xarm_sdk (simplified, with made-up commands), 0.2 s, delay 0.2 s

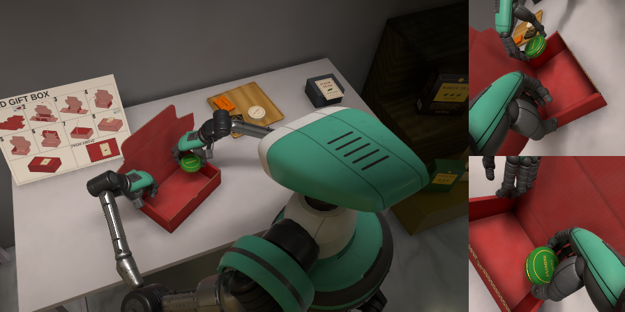R 512 -65 129, 0 -1 -100, 89 46 -1, 64, tips 15 7 124, 21 87 125, 4 87 126, -12 80 122, -27 82 109. L 526 122 123, 1 0 -100, -6 100 0, 28, tips 14 -25 124, 21 -68 125, 4 -69 126, -13 -69 122, -27 -70 109. Base. Camera -86 480 1174, 38 -49 -78, -78 -62 1
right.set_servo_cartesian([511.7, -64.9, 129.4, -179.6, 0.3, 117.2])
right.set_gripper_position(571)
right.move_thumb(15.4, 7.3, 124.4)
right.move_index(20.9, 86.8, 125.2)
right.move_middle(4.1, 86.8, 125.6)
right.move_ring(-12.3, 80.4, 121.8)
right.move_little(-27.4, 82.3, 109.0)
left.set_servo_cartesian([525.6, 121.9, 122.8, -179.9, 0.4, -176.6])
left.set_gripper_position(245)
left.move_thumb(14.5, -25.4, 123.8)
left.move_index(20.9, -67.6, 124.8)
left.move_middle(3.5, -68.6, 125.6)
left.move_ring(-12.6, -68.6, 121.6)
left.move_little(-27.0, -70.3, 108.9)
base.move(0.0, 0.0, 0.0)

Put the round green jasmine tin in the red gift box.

right.set_servo_cartesian([512.0, -47.5, 129.0, -180.1, -0.2, 120.6])
right.set_gripper_position(439)
right.move_thumb(16.0, 19.9, 124.1)
right.move_index(20.7, 78.9, 125.2)
right.move_middle(4.1, 82.0, 125.3)
right.move_ring(-12.3, 80.2, 121.8)
right.move_little(-27.5, 82.1, 109.1)
left.set_servo_cartesian([525.4, 121.9, 122.8, -179.8, 0.4, -176.5])
left.set_gripper_position(246)
left.move_thumb(14.6, -25.3, 123.8)
left.move_index(20.9, -67.7, 124.8)
left.move_middle(3.6, -68.5, 125.7)
left.move_little(-27.2, -70.2, 108.9)
